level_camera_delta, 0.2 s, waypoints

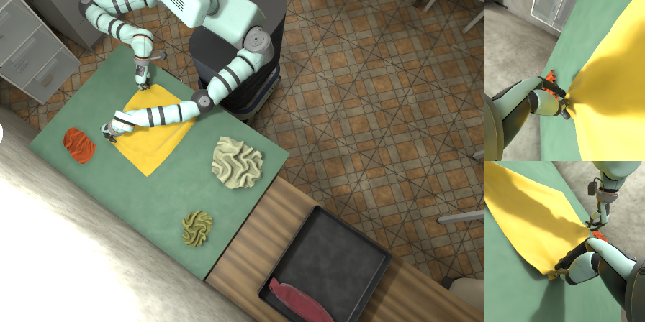R -412 1223 638, -1 100 -1, -38 -1 -93, 0, tips 11 31 104, 18 40 105, 6 42 105. L -532 1220 402, -11 94 -31, 94 0 -33, 0, tips 15 -51 98, 18 -61 104, 5 -28 99. Base. Camera 1245, -1 97 25, 100 1 0

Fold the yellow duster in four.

R491500508502499499500t506532482i497477487m498490494 L491500509497499501500t502484488i499516495m500501499 B500500500
